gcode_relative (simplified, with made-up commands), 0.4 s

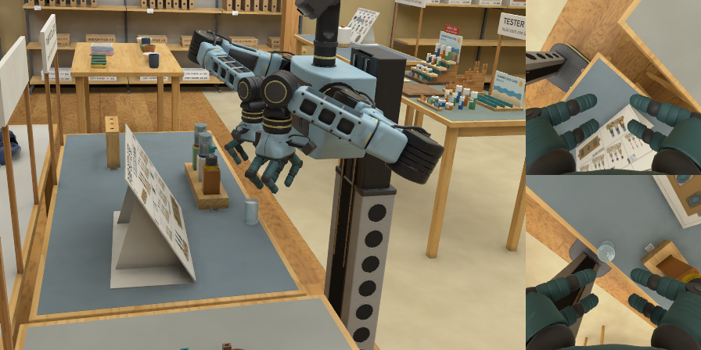R 250 15 162, 0 -1 -100, 71 -71 1, 38, tips 19 -27 111, 19 27 111, -19 27 111, -19 -27 111. L 294 404 251, 0 1 -100, 75 66 0, 36, tips 19 26 110, 19 -26 110, -19 -26 110, -19 26 110. Base. Camera 630 1526 728, -25 -90 -35, -97 25 5

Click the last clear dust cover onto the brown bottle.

T1 G91 G1 X-3.1 Y7.4 Z-38.8 A-0.5 B0.0 C-0.1 S37.7
T2 G91 G1 X0.1 Y-0.5 Z0.2
